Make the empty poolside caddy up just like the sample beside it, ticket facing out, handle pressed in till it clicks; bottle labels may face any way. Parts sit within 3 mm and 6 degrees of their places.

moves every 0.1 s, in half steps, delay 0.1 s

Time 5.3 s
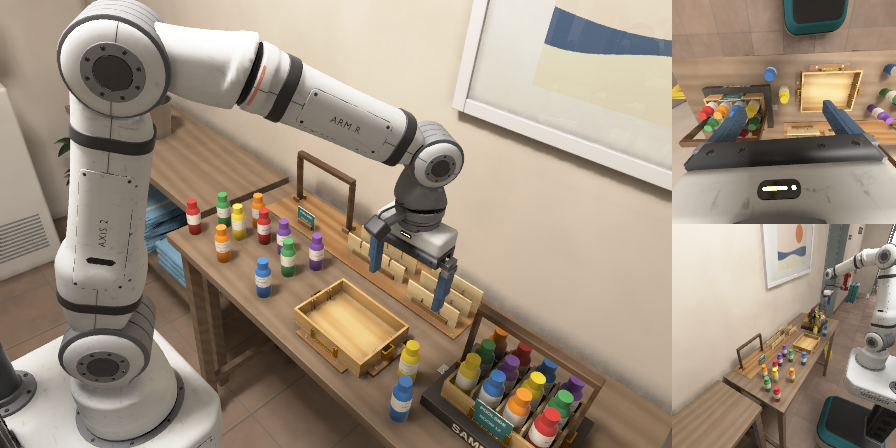C536 R539630389499600500428500569110e454539373

hold
B504500495
B513500485
B522499472
B524500466
R501500498 B517500471
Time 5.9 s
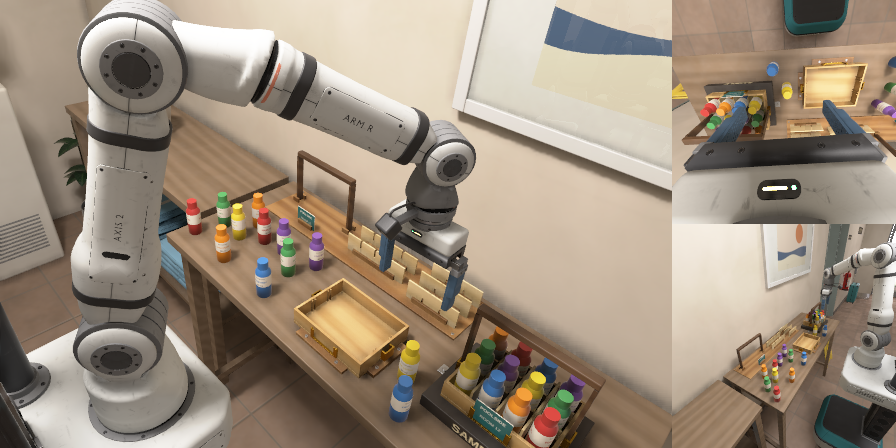C536 R546630390499600500431499572110e460539377

hold
R497498498
hold
hold
hold
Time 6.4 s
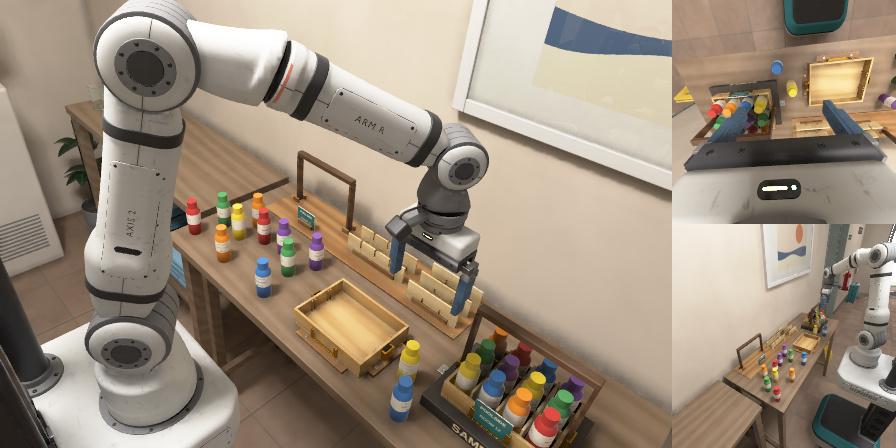C536 R547630388499600500433500574110e461539378

R498512522500488500460 B500500500
R497526547500476500460
R499544576500464500460
R500554591500456500460
R500556598500452500460
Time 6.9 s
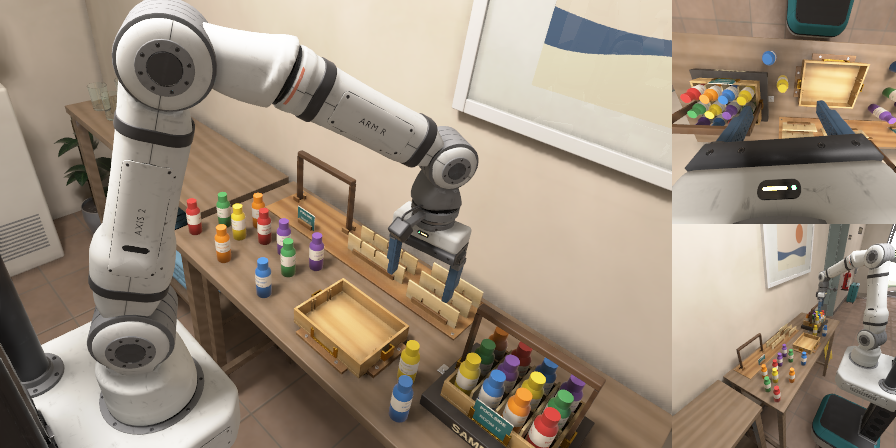C536 R547638402499600499417500556083e465541382

R498556601500452500460
R498556601501452498460
R499558599503452499460
R499556599503450499464
R499558599500450500500
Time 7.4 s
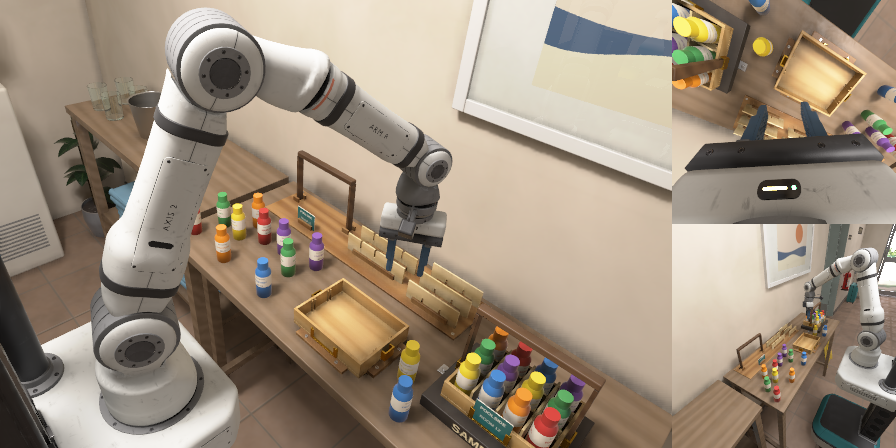C536 R546654430500600499401500511034e476546393

R496558600500452500500
R496556600502452501500
R499556599503452499500
R499556599501452498500
R496558600501452498500
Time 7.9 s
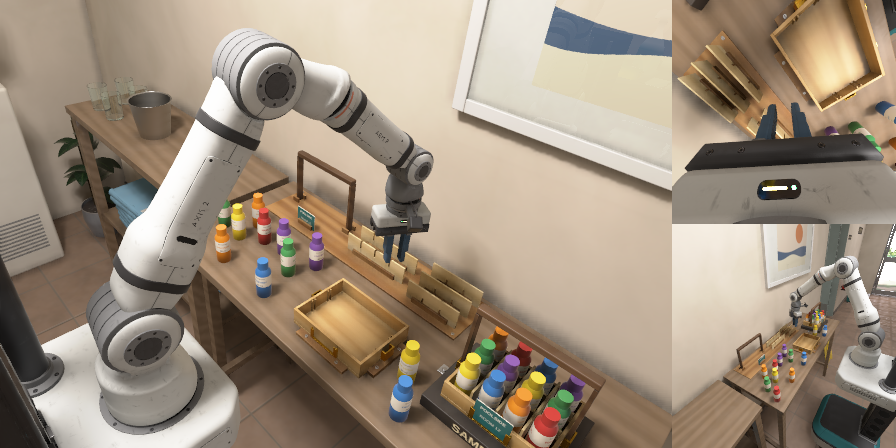C536 R546667454500600499404499472020e485555409

R497556598503450499500
R498556597502452501500
R498552592500456500500
R498542573500464500500
R498528550501474498500
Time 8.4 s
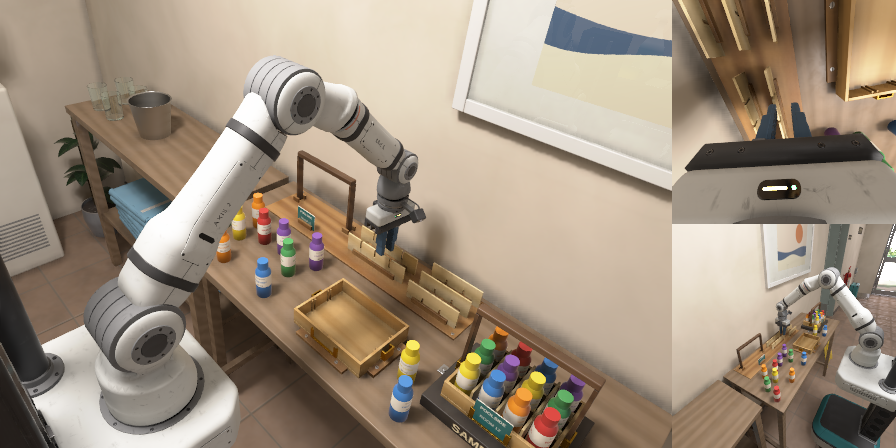C536 R545681478499600499423499436020e491568426

R500512523503488499500
hold
hold
hold
hold
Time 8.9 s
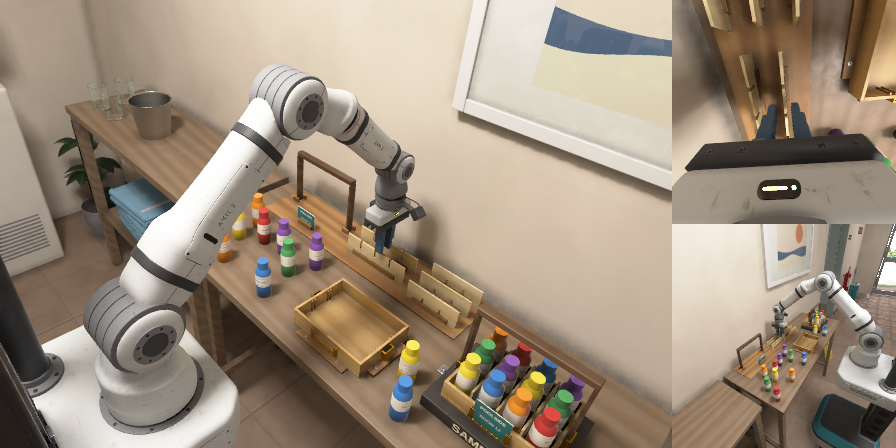C536 R546683481500600500427500432020e492570428

hold
R500514500
R501528498
R499540497
R500540496
R499534497
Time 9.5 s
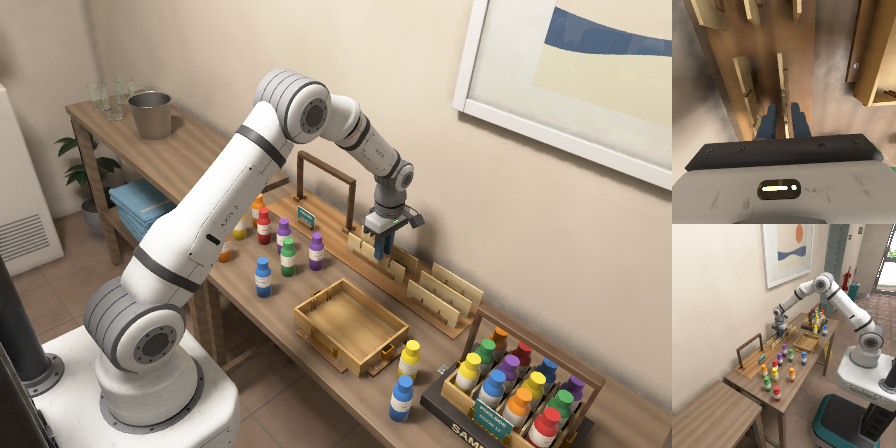C536 R545690480500600500427500432020e494573429

R501526498
R500514500
hold
hold
R500500500500500500480
hold
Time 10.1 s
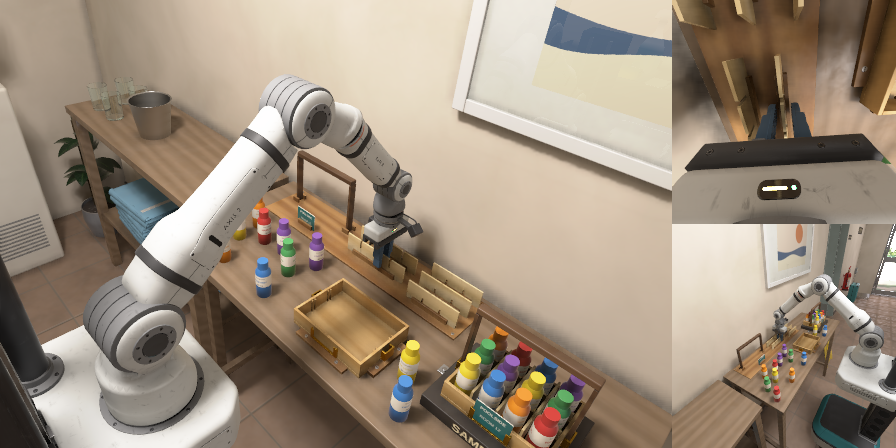C536 R546694480500600500427500432020e495575430

hold
R500498500
hold
hold
hold
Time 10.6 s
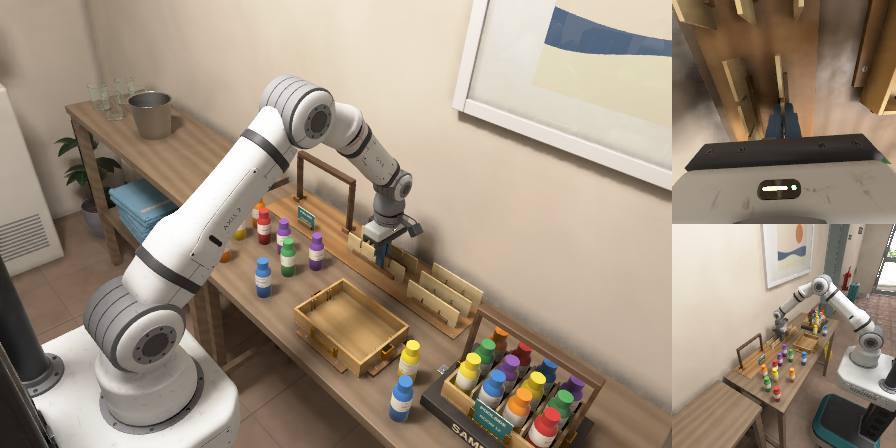C536 R546694480500600500427500432004e495575430

hold
R500480500
R499458497
R496442491
R492440481
R481456449499500502500
R468474418498498503500
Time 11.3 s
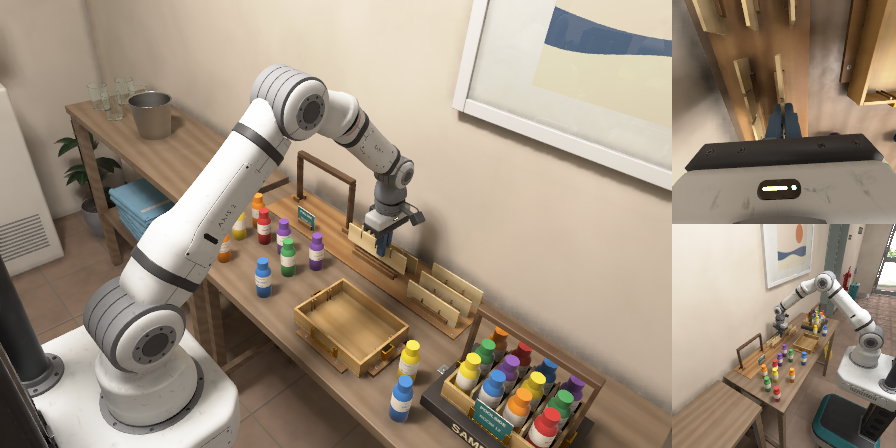C536 R545682477500600500427500432004e490567424

R461488398497498505500
R459494394497500505500
R459498394497500505500
R459498397497500505500
R459498397497500505500
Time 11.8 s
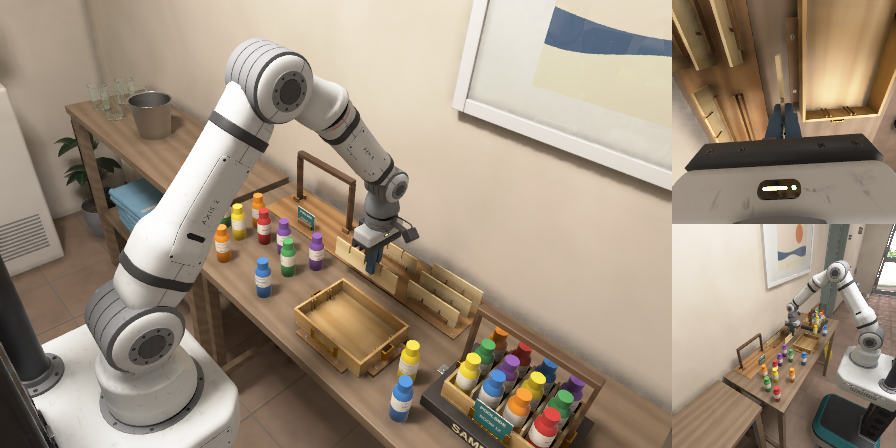C536 R534680451496600499427496431004e484555410

R459498397497500505500
R461496398497500505500
R464498404497500505500
R474510431
R484518460
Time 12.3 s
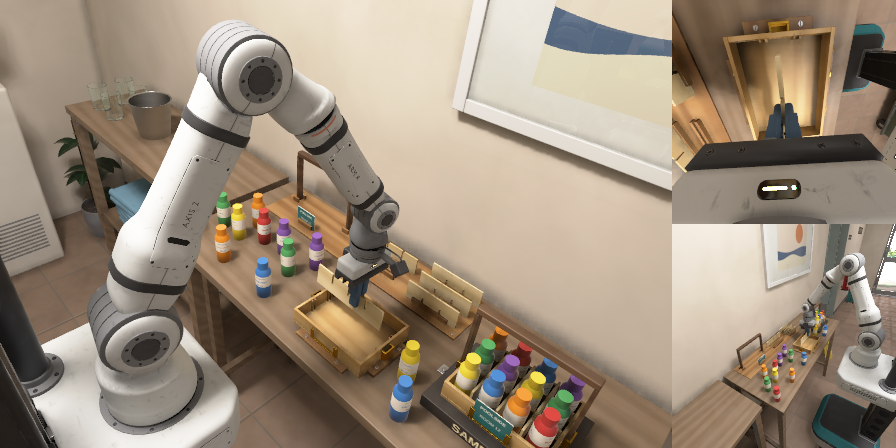C536 R524680426492600497427492432004e479548398

R495516485
hold
R500500500
hold
R500500500
R501508498
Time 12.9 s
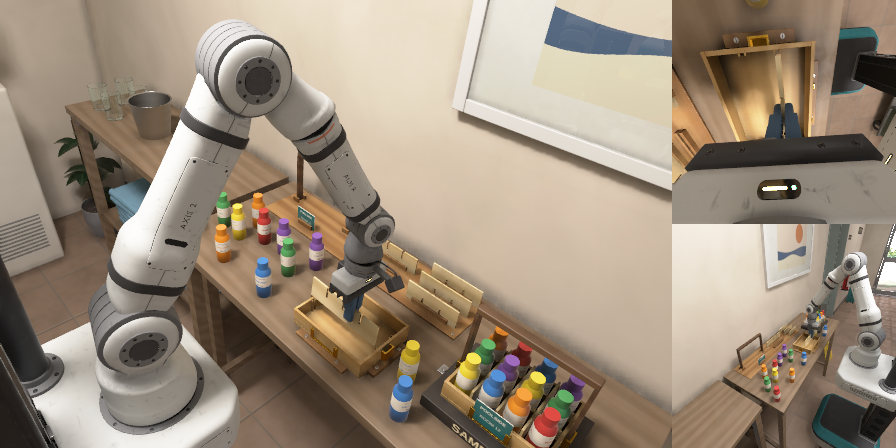C536 R523682422492600496428491432004e480549398

R502514497
R503514495
R505508496498500499500
R502504497497500498500
R500506500496500495500
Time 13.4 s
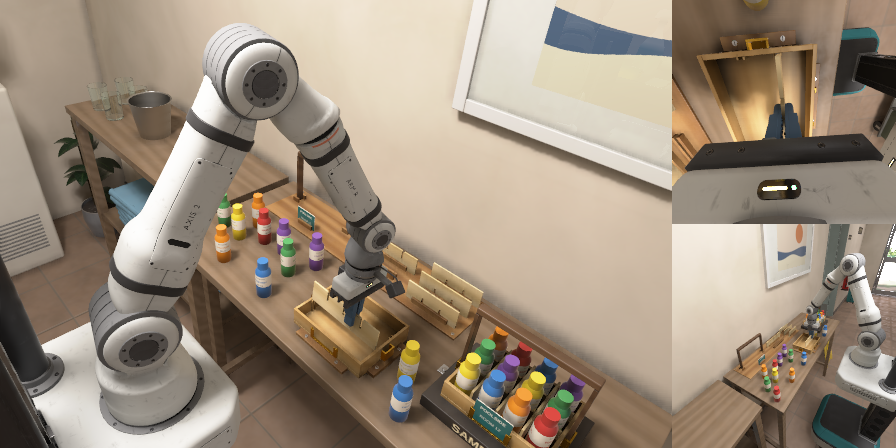C536 R524685421492600495427491432004e482550399

R501506503
R503504507
R507504509500502500500
R505504508
R501502503
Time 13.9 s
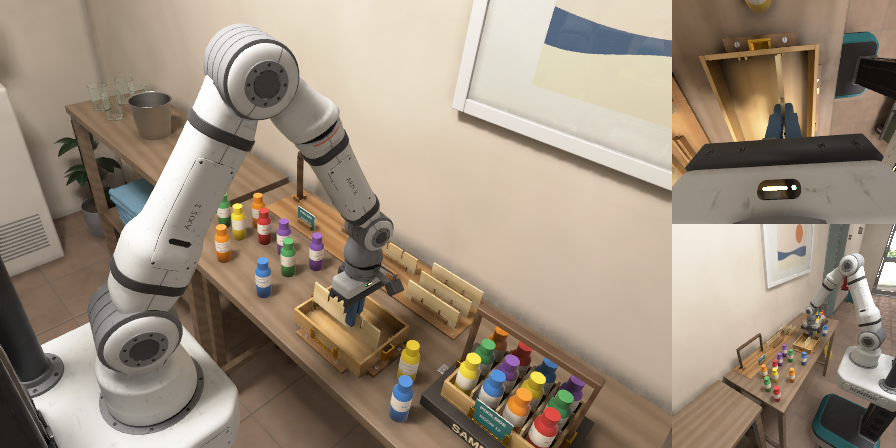C536 R524686422493600494427491432004e483550400

R500502500505500496500
R497502498507500492500
R496500495507500492500
R498500496505498496500
hold
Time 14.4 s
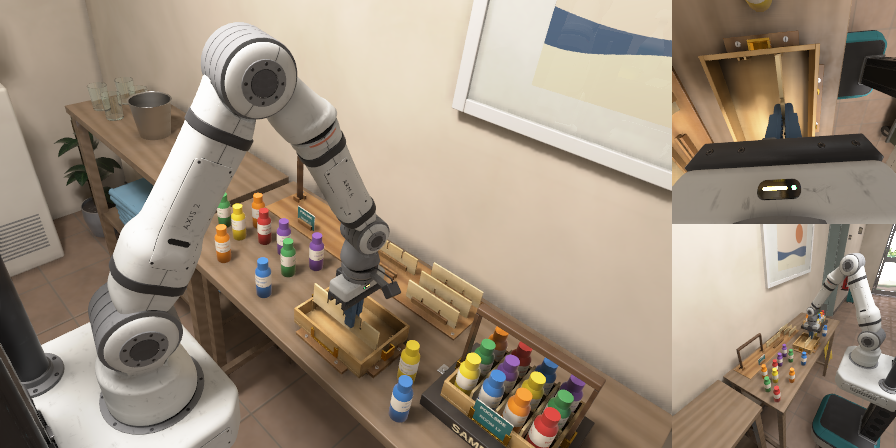C536 R524686422498600498427497432004e481549399

R498500499500500500500
hold
hold
R500512500
R500522500501500498500
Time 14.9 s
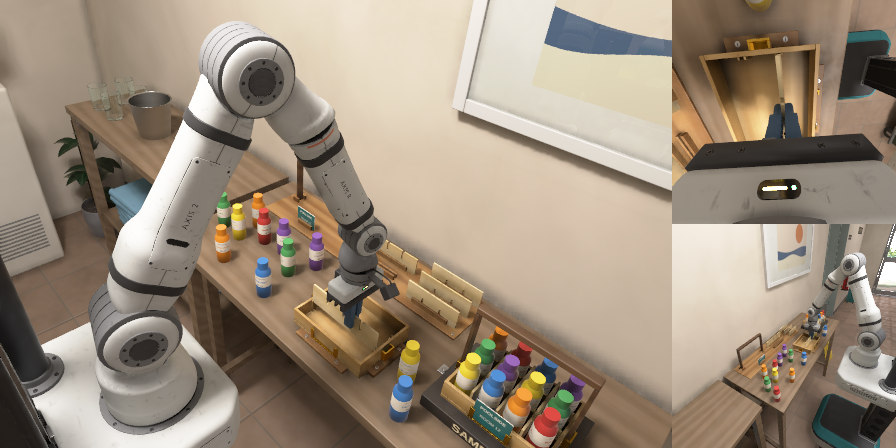C536 R524686422498600498427497432004e482550399

R500528500504500498500
R498526499
R498520499501500498500
R500514500501500498517
R500508500
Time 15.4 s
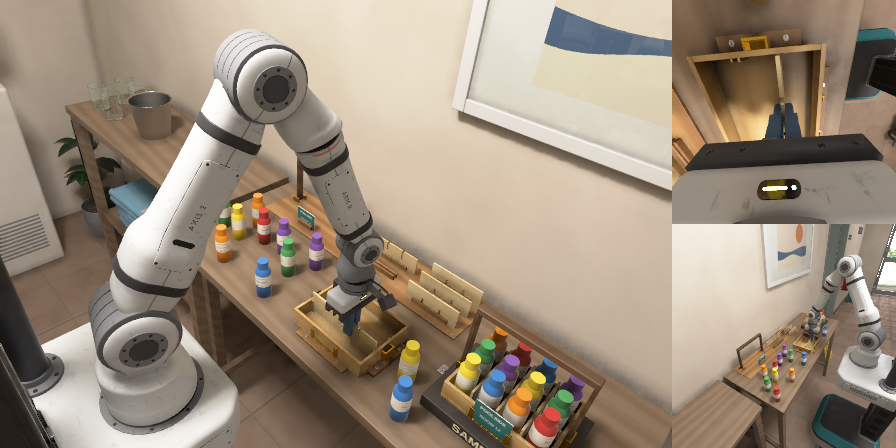C536 R523693422500600500427500432004e485552401

R500502500500500500500
R500500500
hold
hold
R500476500
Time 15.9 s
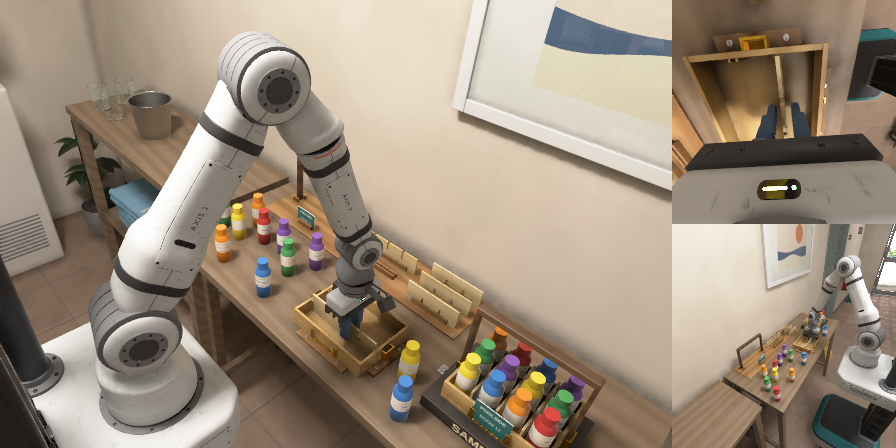C536 R523693422500600500427500432021e486552401

R501452503
R506436513
R513440529
R528464559
R538488585
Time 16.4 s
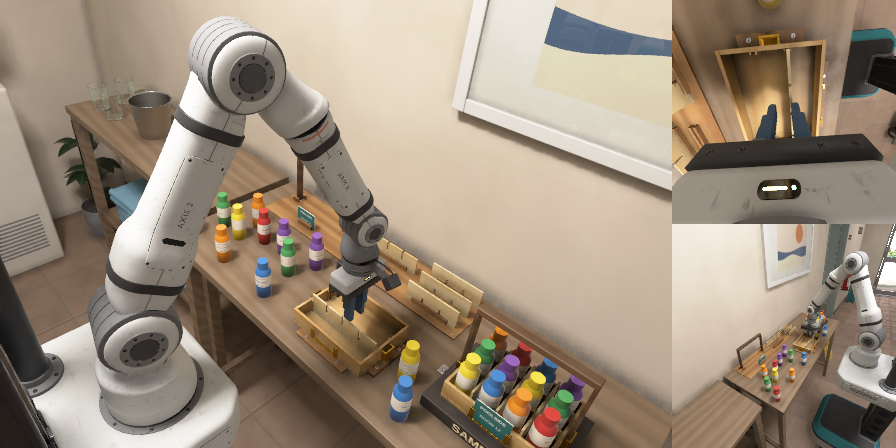C536 R526681428500600500427500432021e478548399

R544504598
R544504598
R543504596
R542504597
R544504598
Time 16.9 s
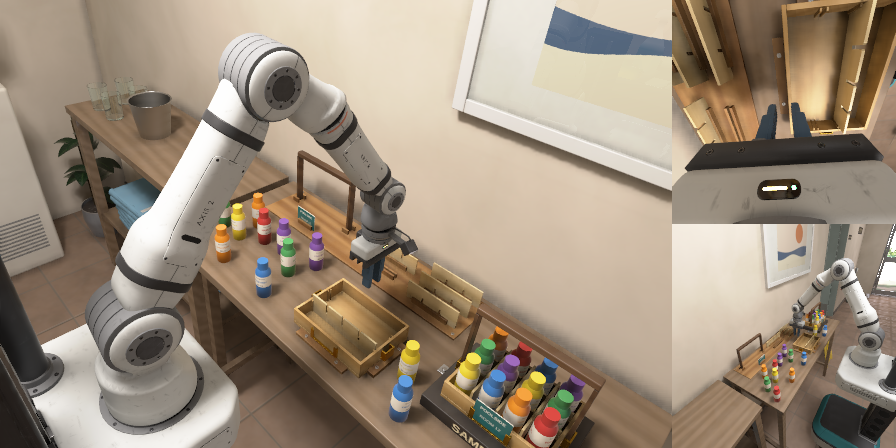C536 R538682453500600500427499432021e486557413

R545504597
R543504596
R543504596
R541502595
R538502588
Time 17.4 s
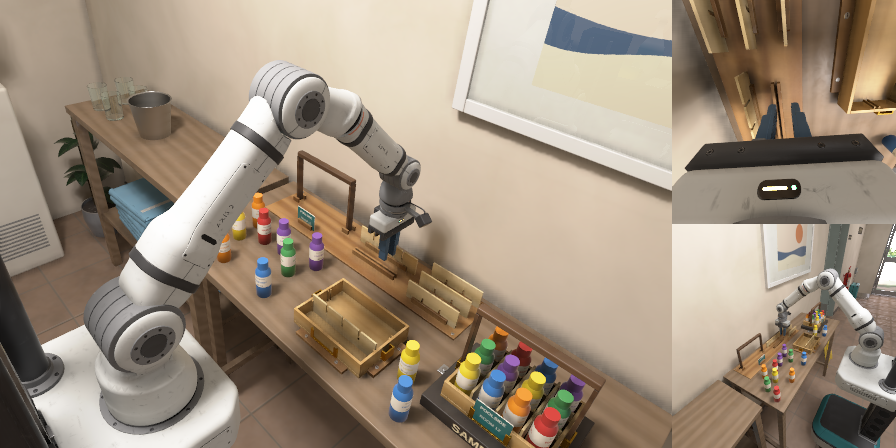C536 R549683478499600499427499432021e494571427

R531502570
R522502546
R510500522
hold
hold
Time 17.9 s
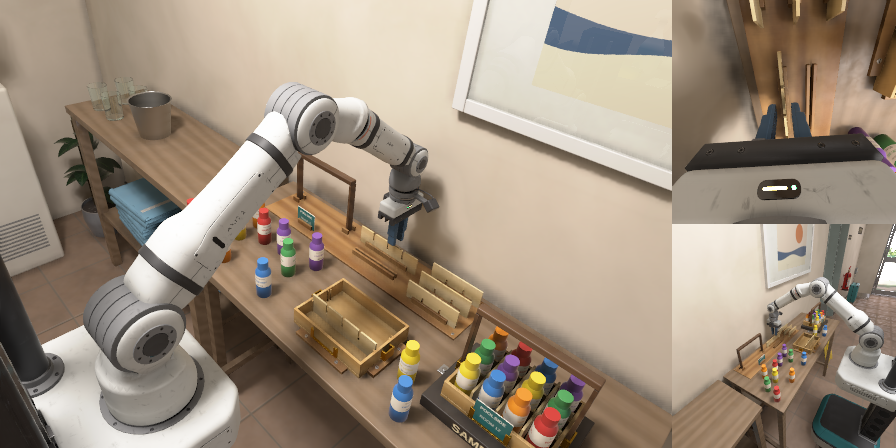C536 R554683489500600500427500432021e497579432

hold
R503514499
R504528498
R502540497
R500540496
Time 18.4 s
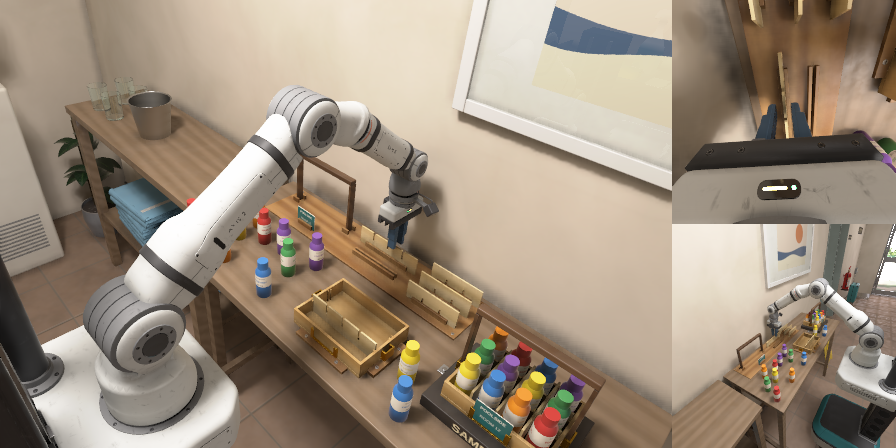C536 R555688489500600500427500432021e498581433

R501534498
R501526498
R501514498
hold
R500500500
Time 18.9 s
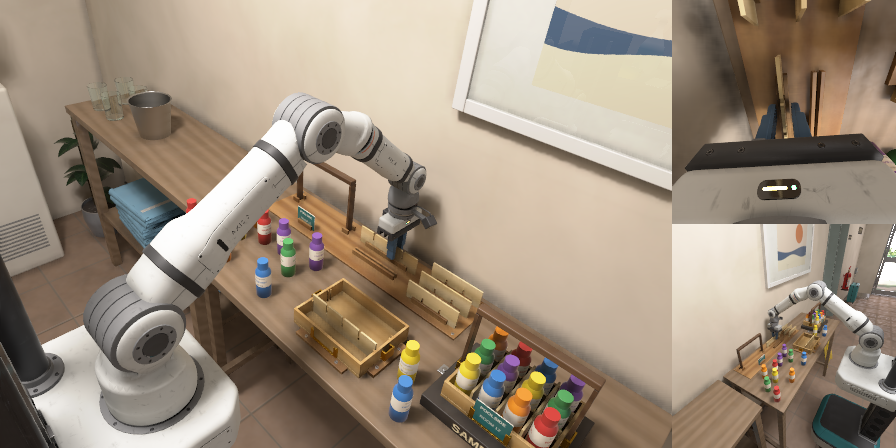C536 R555694488500600500427500432021e500584434

R500500500500500500480
hold
hold
hold
hold
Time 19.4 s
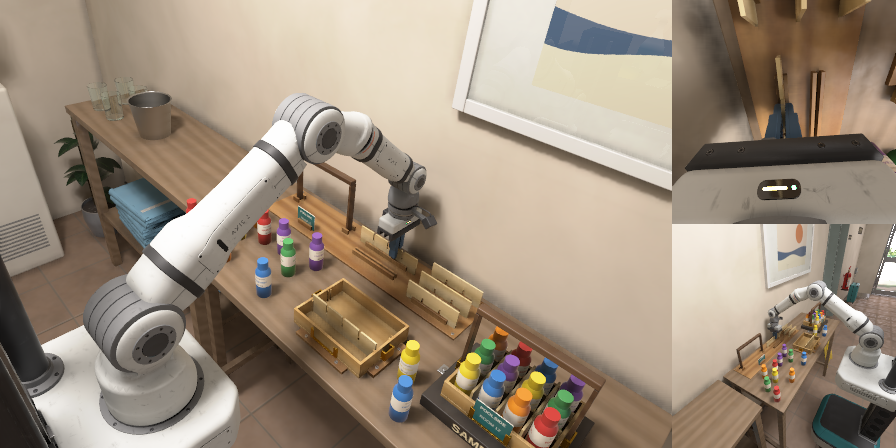C536 R555694488500600500427500432004e500584434

hold
R500478500
R500456500
R498436496
R493432484
R483438455499500502500
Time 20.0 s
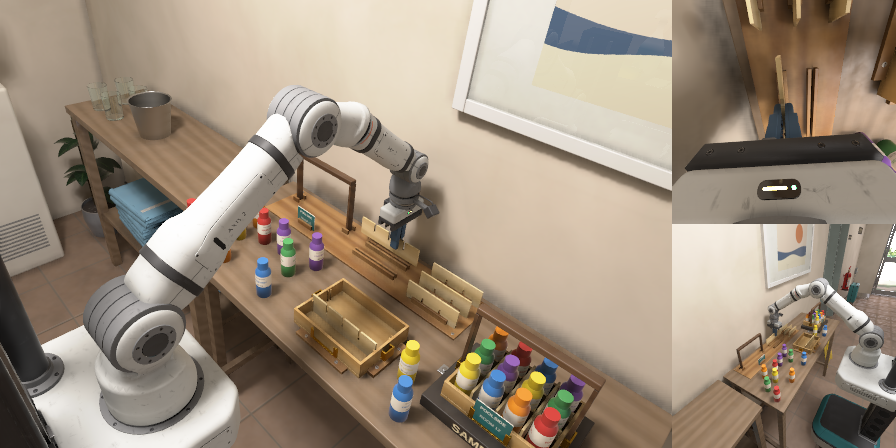C536 R555683487500600500427500432004e497577431

R470454422498500503500
R462476400497500505500
R460496392497500505500
R460506392497500505500
R459506389497500505500
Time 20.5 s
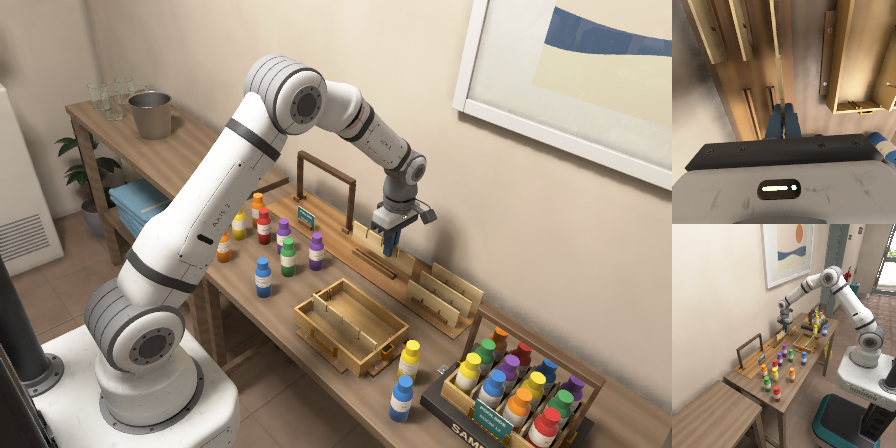C536 R545677463497600499427497432004e490562417

R459506389497500505500
R460506392497500505500
R460506395497500505500
R462508400497500505500
R471516427
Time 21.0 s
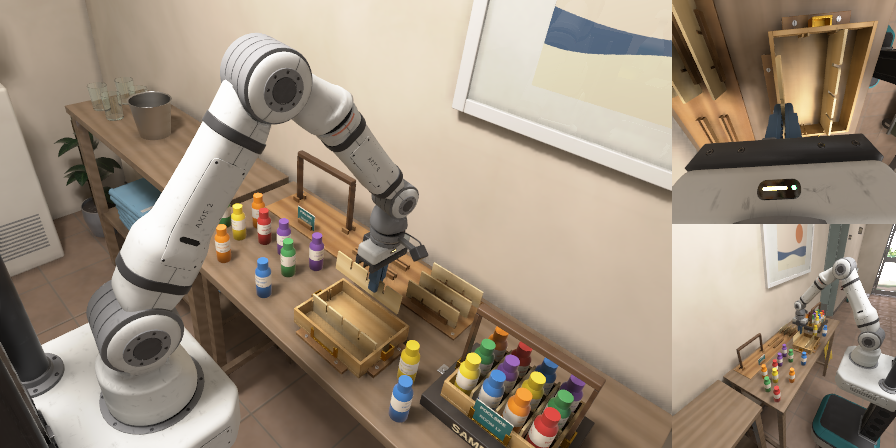C536 R535679435492600497427492432004e485553404

R483522458
R494518483
hold
hold
hold
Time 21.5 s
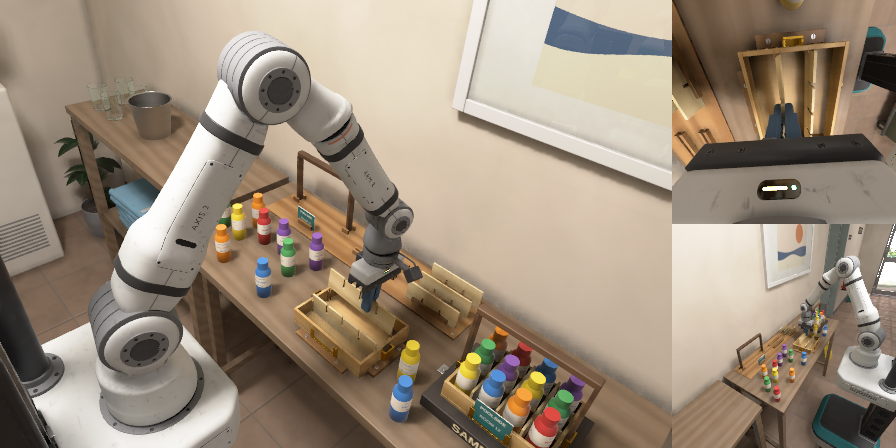C536 R532682430492600496427491432004e486553402

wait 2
R500506500
R500514500
R501514498
R502508497
R501506498497500498500
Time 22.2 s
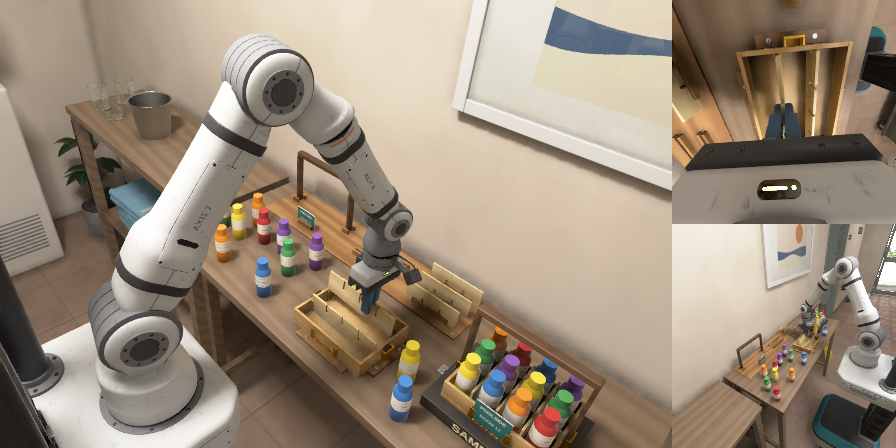C536 R533685430492600496427491432004e487554403

R500506500495500497500
R502506504
R504504505
R506504506501502498500
R506506506
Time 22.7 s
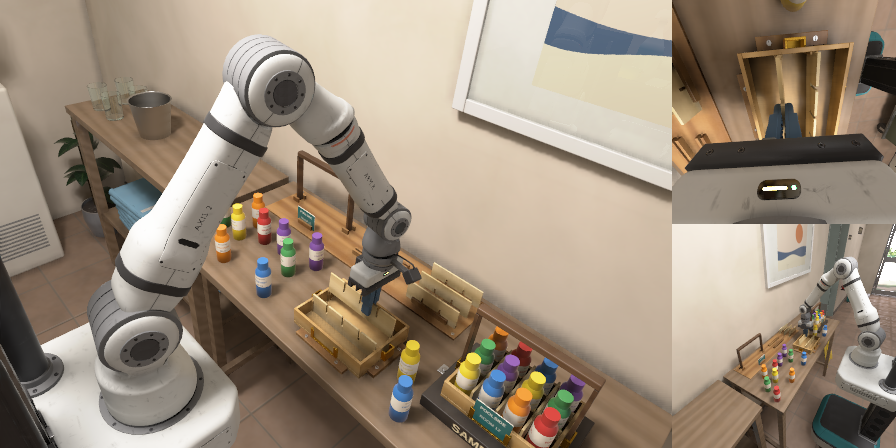C536 R533685430493600494427491432004e488554404

R502502504
R500502500505500496500
R498502499507500492500
R497500498508500491500
R497500498
